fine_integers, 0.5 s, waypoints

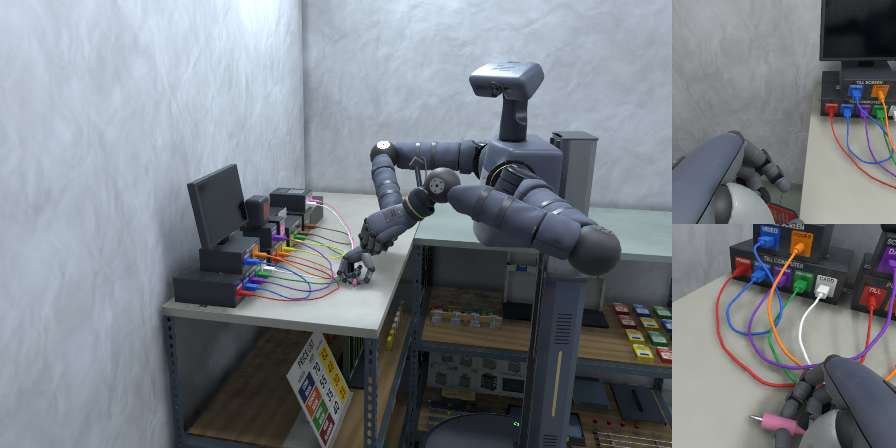R 467 99 -3, 4 50 -86, 100 -8 0, 1, tips 18 34 106, 19 56 108, 7 44 71, -10 40 64, -21 39 57. L 399 361 203, 17 -47 -86, -94 -34 0, 15, tips 15 -26 124, 15 -68 126, 6 -43 74, -10 -40 66, -22 -40 59. Base. Camera 358 1631 636, 10 -95 -29, -99 -10 0
46665,9943,-340,-20057,-18560,-5420,131,1769,3373,10595,1874,5626,10769,657,4381,7150,-996,4013,6364,-2104,3919,5730,39934,36055,20304,22720,-15956,6164,1523,1462,-2568,12432,1501,-6840,12570,644,-4342,7432,-956,-3978,6640,-2158,-3958,5922,0,0,0

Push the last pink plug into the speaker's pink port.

46914,9561,3335,-21096,-17611,-5705,5,1769,3673,10495,1874,5226,10669,656,4387,6585,-982,4093,5917,-2071,4027,5304,39915,36041,20319,22722,-15957,6166,1503,1476,-2565,12430,1485,-6845,12490,636,-4329,7393,-961,-4023,6592,-2118,-3952,5860,13,0,3
